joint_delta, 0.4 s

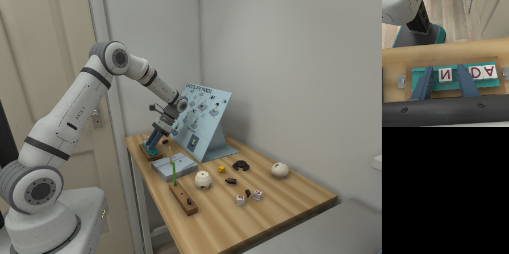R joints -47 40 89 19 88 22, 325 392 43, -63 -20 -75, -31 95 0, 36. Torso joints 427. Camera 408 -517 430, 11 94 -33, 99 -13 -5

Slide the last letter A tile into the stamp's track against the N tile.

R481486472466544473500
